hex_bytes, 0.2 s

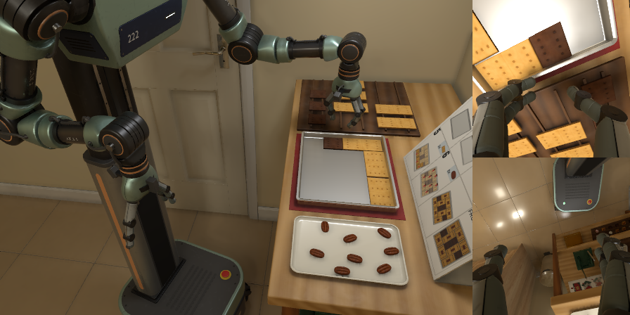R -238 631 583, 0 100 0, 44 0 90, 126, tips 0 -75 146, 12 74 147, -12 74 147. L 296 662 1000, 0 100 0, -79 0 61, 45, tips 0 32 145, 12 -30 146, -12 -30 147. Base. Camera 728, -4 62 78, 100 6 0

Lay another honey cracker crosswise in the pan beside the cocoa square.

8008008008008008000008008008008008008008008008006ED8277F78037ED9BEA2B800800800800800800800800800800800800
